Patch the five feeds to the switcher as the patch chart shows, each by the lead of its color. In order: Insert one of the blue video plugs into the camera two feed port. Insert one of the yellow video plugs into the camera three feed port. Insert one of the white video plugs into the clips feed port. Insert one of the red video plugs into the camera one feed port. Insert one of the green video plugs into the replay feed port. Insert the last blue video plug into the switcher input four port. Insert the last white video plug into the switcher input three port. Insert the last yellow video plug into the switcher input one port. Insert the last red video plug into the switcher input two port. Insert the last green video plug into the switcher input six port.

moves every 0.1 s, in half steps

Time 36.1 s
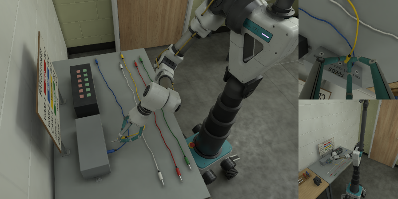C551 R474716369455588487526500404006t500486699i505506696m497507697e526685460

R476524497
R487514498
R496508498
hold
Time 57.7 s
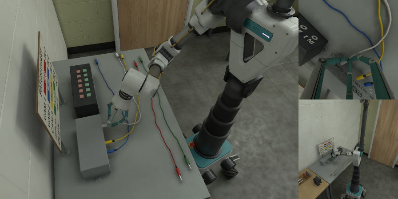C551 R459719391462592489553512416003t500492698i508506699m500506696e523682476

R513498500t500515494i481488491m510488494
R511498498t500517494i481487491m512488494
Rt500518493i480487490m513487492
Rt500519492i479487489m515487491
Rt500521492i478486488m517486491
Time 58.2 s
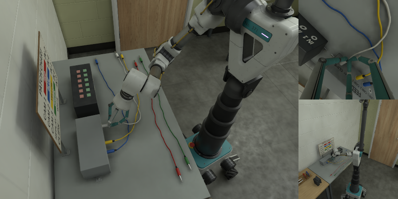C551 R460719391461591489553512416002t500491698i507505698m499505696e525683477

Rt500522491i477485487m518486490
R504496499500500500500t500523491i475485487m519485489
Rt500524490i474484486m520484488
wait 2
Rt500523491i476485487m518485489
R507498499t500511495i488492493m506491495
R510498499500498500500t500495499i504501499m490501501
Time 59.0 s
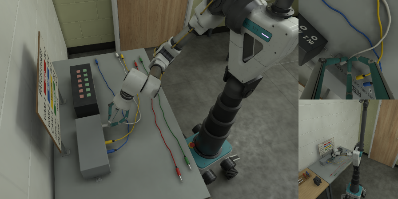C551 R460719391461591489553512416001t500491698i506505698m500505696e525683477

Rt500488501i512506501m482506503
R508498501t500487502i514506502m481507504
Ri514506502m489505503
Rt500498501i504502501m497501501
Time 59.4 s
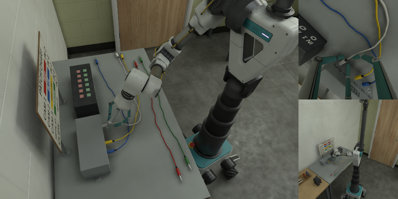C551 R461719391461591488553512416031t500478700i519511699m481511699e525683477

Rt500501500
Ri498499500m501500500
R504496499
R508492501
R517482501
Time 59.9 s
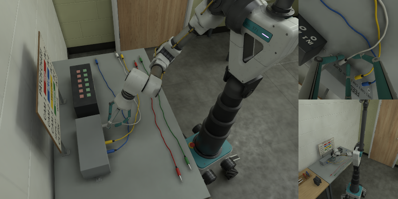C551 R461719391461591488553512416030t500479700i519511700m481511700e525683477

R528472499498496501500
R548460491497484503500
R570452480493468504500
R598450461491454505500
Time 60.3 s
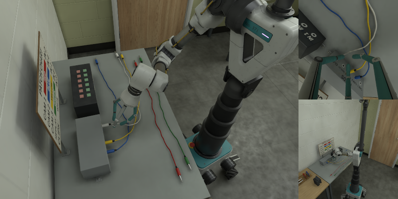C551 R470712388461590481562511422030t500479700i519511700m481511700e526683479

R618452444490446503500
R626460429491444502500
R627470418493444498500e504506480
R627480412496444495500e501508465
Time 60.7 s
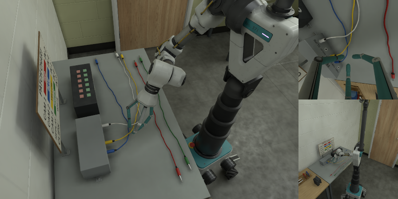C551 R491706375469589466584508446030t500479700i519511700m481511700e527684480

R626488408498444494500e498508449
R624494405502444493500e494506437
R621500402506442492500e489502423
R620508400511440491500e486496407
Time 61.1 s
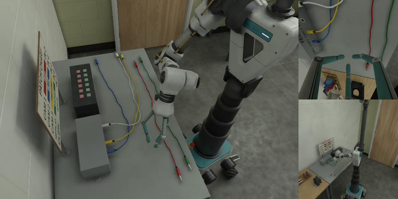C551 R513705359485590459597506477030t500479700i519511700m481511700e527685469

R617516400516440491500e485492394
R613526401522438492500e485484381
R599532410526440493500e487476380
R575536431526446496500e488474400
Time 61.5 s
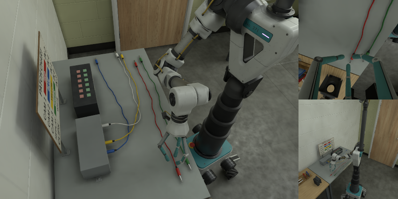C551 R532711343502595470599502513030t500479700i519511700m481511700e524683449

R548534454521460497500
R526528475513474500500
R512520490508486501500
R507512496503494500500
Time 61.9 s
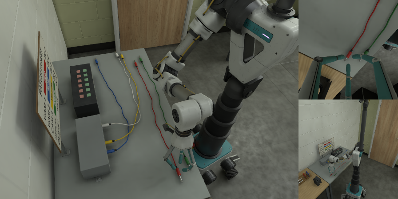C551 R537716339506597479596500528030t500479700i519511700m481511700e523680439

hold
hold
hold
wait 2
R505510496507500502500e495492485
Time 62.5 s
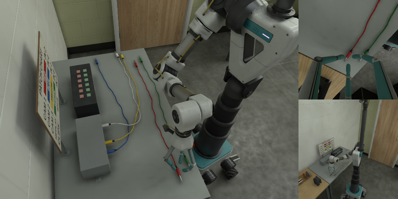C551 R537716339506597479596500528030t500479700i519511700m481511700e523680439

R508520493515500505500e490482469
R511528488525502508500e481468447
R511532488530502511500e478458437
R509532489528502508500e480460443
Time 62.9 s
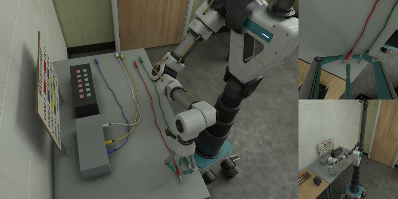C551 R538721339503599490596500528030t500479700i519511700m481511700e521675432

R506532495522500507500e483468459
R503528497e486480480
R503526500t500503500i497498500m503498500e486486493
R503518500t500506500i495497500m505497500e490492501
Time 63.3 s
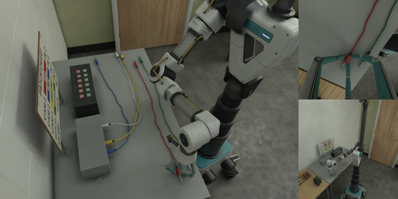C551 R538726339500600500596500527029t500479700i518511700m482510700e519671426

R503512500m505497500
Rt500506500i495497500m505497500
Rt500501500i495497500m505497500
R501502502499500498500i499499500
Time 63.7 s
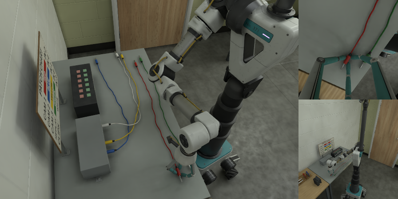C551 R538727338500600500596500528019t500484700i514508700m486508700e518670426

Rm506497499
Rm506496499
R501504502497502500500
R501504502493504498500t500505498i495497498m504497498
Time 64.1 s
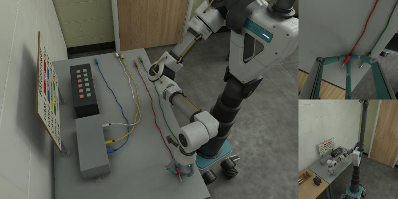C551 R538727338500600499596500527017t500483700i513508700m490507700e518671427

R501504504487508498500t500511497i488493496m510493496
R501504507478510495500t500515495i483490493m516489492
R501504510468514493500t500515495m516488492
R502506511464514492500i493491496m510488494
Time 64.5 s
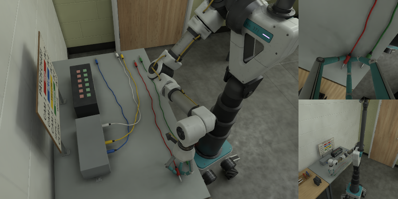C551 R538727338502599487598501522008t500485699i505506697m496506698e517674435

R502506511461516491500i494491497m508488495
R503506510459516493500i494490497
R505508512459516493500
R503510510461516494500i495490497m507487495
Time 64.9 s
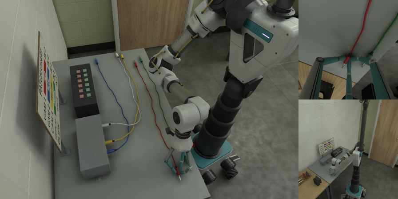C551 R538727339504593464599501513008t500485699i506506697m496506698e519679452

R503510510461516494500
R505512509461516497500
R506512510459516498500t500515495m506486495
R508512509460516500500
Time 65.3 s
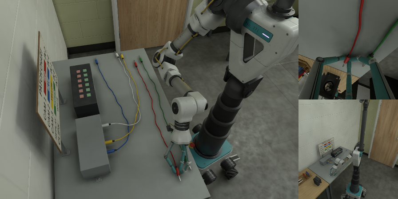C551 R538727339502582443600501504007t500484699i505505697m496505697e525684469

R507512508462516498500t500516495i497491498m506486496
R505502506473512499500i499491499m506487496
R505490503
R504480499t500518494i501492500m506487496
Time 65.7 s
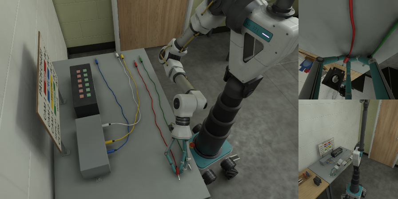C551 R538727339497571430600500496007t500483700i505504697m495504698e532687479

R504474499
R503478500
hold
R502494499i499490498m504487497
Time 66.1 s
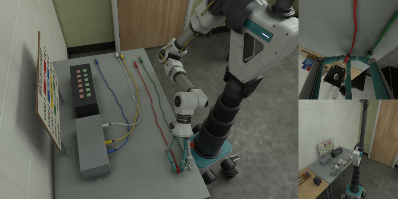C551 R538724339497571430600500496007t500483700i506504698m496504698e532687479

hold
hold
hold
hold
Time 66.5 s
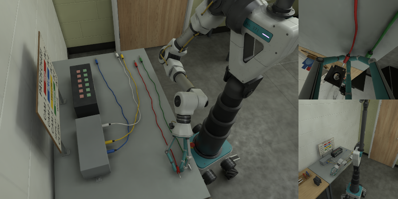C551 R538723339497571430600500496007t500483700i506503698m496504698e532687479

hold
hold
R502498499
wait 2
R502490499501506502500t500530488i489484493m512481491
R500480497503512500500t500537483i480479487m521476485
R493464498507524499500t500538482m522476485
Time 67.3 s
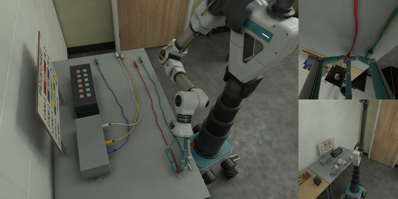C551 R538722339495571430600500493006t500483699i506503697m497504697e533687478

R480454501511534498500t500534485m521475485e528520455
R459446504517548496500m520475486
R437444506522560495500
R411448507522568492500i482478488m519474486
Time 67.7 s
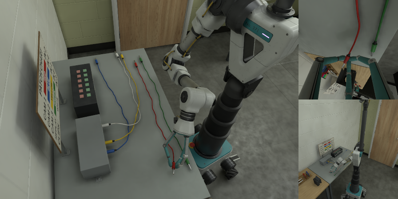C551 R530715340481577439595499469006t500484699i506503697m497504697e537691468

R397460509523572490500
R386470511521572487500
R380480511521570485500i483479488m518474486
R373492509520570483500
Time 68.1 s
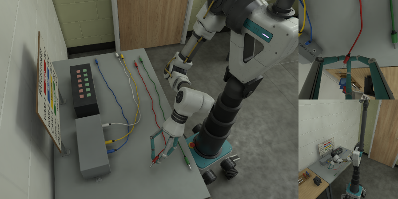C551 R510710343466586461574499433006t500484699i506503697m497504697e538690451

R372502507517570483500
R373514506514570480500i484478489m517473487
R380524505512568480500
R401532501508560482500
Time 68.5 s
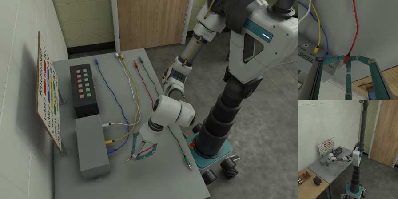C551 R488712346466593484541499409006t500483699i506503697m497504697e535686436

R426534497507548486500i485479490m515473487
R455532497503530492500
R475524498
R487514498
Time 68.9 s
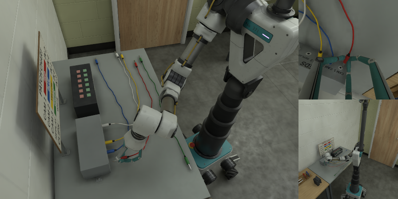C551 R478718346470595494520500402006t500483699i506503697m497504697e533682429

R494506500t500535485i486478490
hold
hold
hold
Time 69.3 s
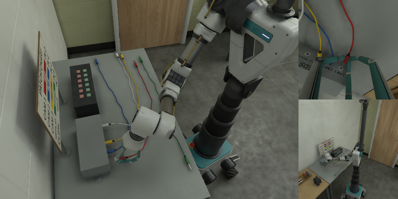C551 R477719346469595494520500402006t500483699i506503697m497504697e533682429

hold
R500498500500502500500i487477489m514474488
R497498500500504497500
R492496499500504494500
R490496498
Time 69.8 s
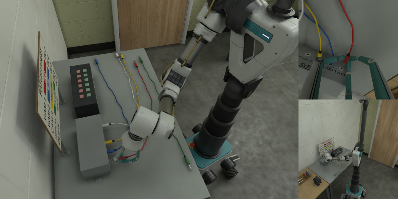C551 R476719346471595494519500402006t500483699i506503697m497503697e532682428

R489496496502502499500
R489498496
R489498496
R489498496498500501500
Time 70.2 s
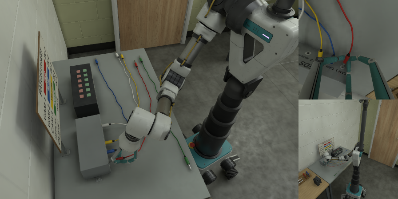C551 R474719346471596495518500402006t500483699i506503697m497503697e531680427

R490498495498500504500
R490498495497500508500
R492498497496500514500
R493498498496500514500
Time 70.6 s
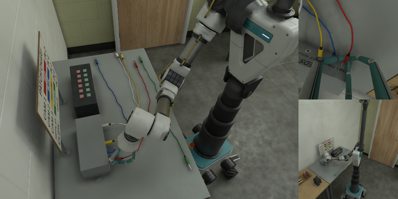C551 R472719345468595494518499402006t500483699i506502697m497503697e531681428

R492498497495500515500
R489498493495500515500t500536484i486478490m513475489
R489498493496500514500
hold
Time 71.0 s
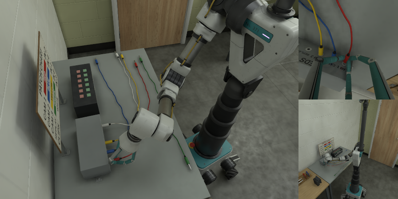C551 R470720345461592492517498402006t500483699i507502697m498503697e532682430

hold
hold
R499496498t500528489i489484493m512487493
R502498499t500510497i496494498m503494498
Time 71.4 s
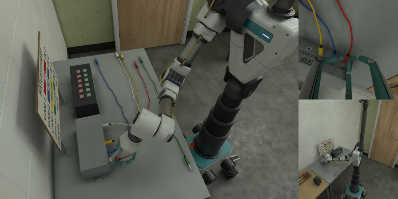C551 R470720345459591491517499402006t500483699i507502697m498503697e532682431

R504498499500500500500t500499500i501500500m499500500
R506498500500498500500t500499500i501500500m499500500
R514498504506486500500t500499500i502500500m498500500
R522498507510472502500t500499500i502500500m498500500
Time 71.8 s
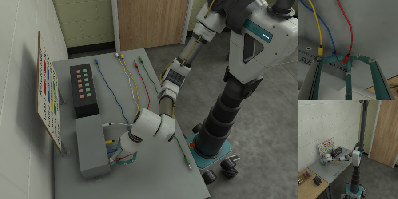C551 R471720345459591491521500402012t500480699i509503698m496505698e532682431

R528498511514462501500
R529496512515458503500i503503502m498499502
R530496514515456503500m500498502
R530498514514458504500i501503501m497500501
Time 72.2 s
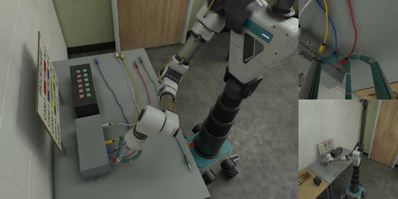C551 R476719347460591489545509411016t500479699i512506699m493505700e530683436

R523498512510470502500t500509498i489495496m510494495
Rt500519494i477487490m522487489
Rt500524491i471483485m528483484
R502498499t500520492i474486487m526485486
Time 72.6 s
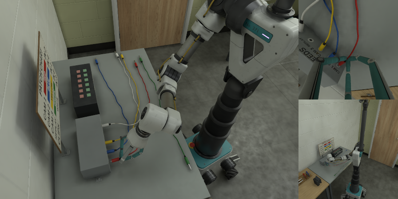C551 R478720348461591488553512416000t500488697i505501697m498500697e528683439

Rt500514495i480490491m520489490
Rt500509498i486494495m513493495
Rt500503500i493498498m507497498
R499498498t500502500i495499499m505498499
R492498497t500503499i493498498m506497498
R482496494t500505499i492496497m508495497
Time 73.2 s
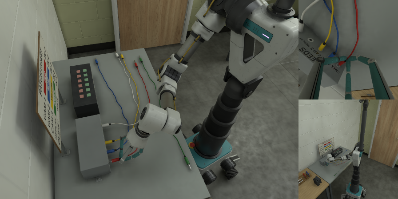C551 R477720348461591488553512416002t500487698i507503698m498502698e528683439

R475496492m508495497
R471494491t500503499i492497497m505496498
R468496490
R465494490t500503499i489495496m504494498
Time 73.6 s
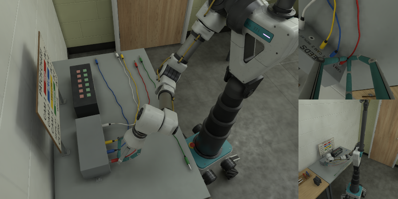C551 R475719347462592489553512416004t500488697i510505699m501503697e527682438

R461494488t500504499i487494496m506493497
R460496490t500505499i487493495m507492497
R472494492t500506499i485492494m508492496
R476496494t500507498i483490493m509490495
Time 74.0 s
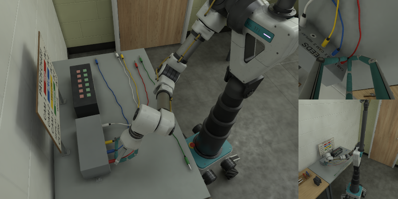C551 R472718346462592489553512416005t500489697i510506700m502504697e525680436

R486498496t500505499i485491494m507491496
R500502500t500502500i489493496m501493499
R514504507
R521506509
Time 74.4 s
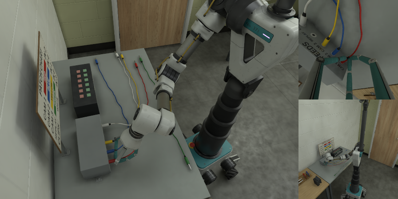C551 R472718346461591488553511416006t500487698i510506700m502504697e525681437

R519506507
R515504505
Rm507496497
Ri493495497m508496497
hold
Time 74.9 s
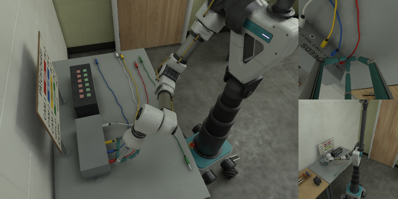C551 R474719346461591488553511416002t500488698i505504699m496501699e526682438

hold
Rt500502500i495497498m506497498
R505500503t500498501i503501499m498502499
Rt500493501i510505500m489508500
Rt500491502i513507501m486509501
Rt500493501i513506502m488508501
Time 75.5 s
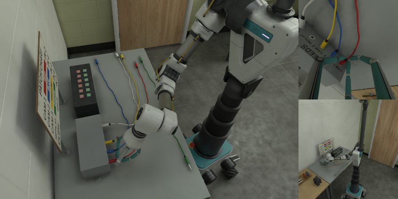C551 R474719347461591488553512416020t500481699i513508699m487508699e527682438

R503498500i506503501m494503501
Rm498501500
Ri499500500
hold
R506496500
R510490502
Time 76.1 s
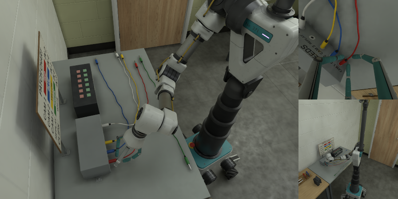C551 R474719347461591488553512416030t500478700i518511700m481511700e527682438

R518482503
R532470507498492501500
R553458510495478504500
R581448518494460505500
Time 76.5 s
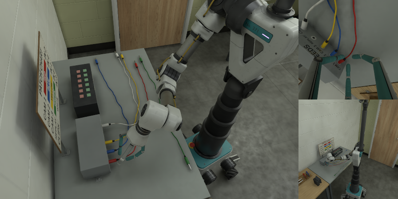C551 R479715348461591485556511418030t500478700i518511700m481511700e527683440

R612446520491444505500
R636452520490434503500
R650462519492430499500
R653474516493426495500e515514564
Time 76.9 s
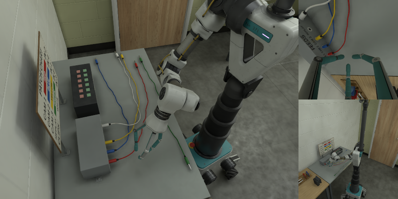C551 R500707350467589467581509442030t500478700i518511700m481511700e529686453

R655486512499426493500
R650496509505426490500
R644508505512426490500
R632518503519426489500
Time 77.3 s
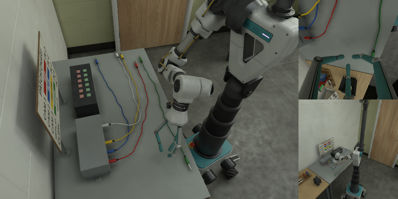C551 R527706351487590459598506482030t500478700i518511700m481511700e530687459

R618528499526428491500
R597534496527436495500e461472454
R569538494527446498500e448462455
R540534497521462500500e446460467
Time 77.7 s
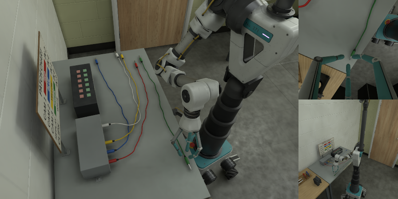C551 R545712352504596471598502521030t500478700i518511700m481511700e525683452

R520528499514478501500e457466481
R510520499507488499500e471478493
hold
R503504500
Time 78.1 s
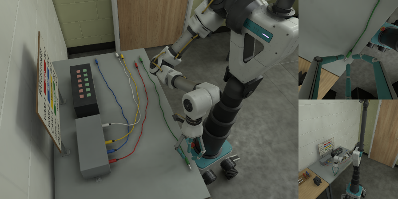C551 R548716352507597478595500532030t500478700i518511700m481511700e519679449

R502500499500500500500
hold
hold
R506508495507502502500e494492484
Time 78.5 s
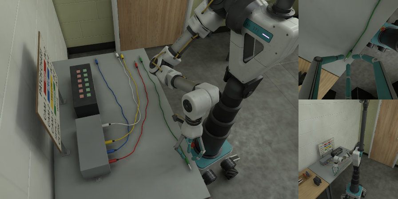C551 R548716352507597479595500532030t500478700i518511700m481511700e519679449

R509518492515502505500e490484464
R512528490525502508500e483472441
R512532490530500511500e480464428
R509534492529500509500e481464435
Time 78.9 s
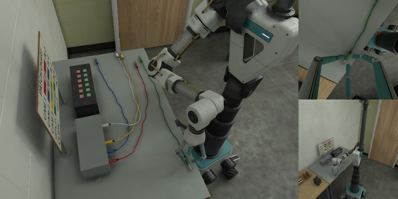C551 R549721351502600492595500531030t500478700i518511700m481511700e517675441

R505532493522500507500e485472452
R503528497e486480475
R502526499t500503500i498498500m503499500e485484492
R503518500t500505500i496497500m505497500e483484499
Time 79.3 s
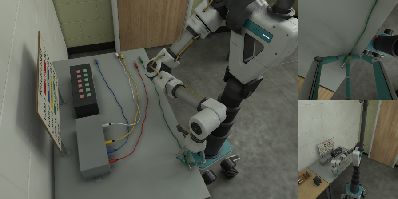C551 R549727351500600500595500531027t500480700i517510700m483510700e514671434

Rt500505500i496497500e482482500
R503504500t500505500i495497500m504497500e482480500
Rt500505500i495498500m505498500e482482500
Rt500500499i499500500m505497500
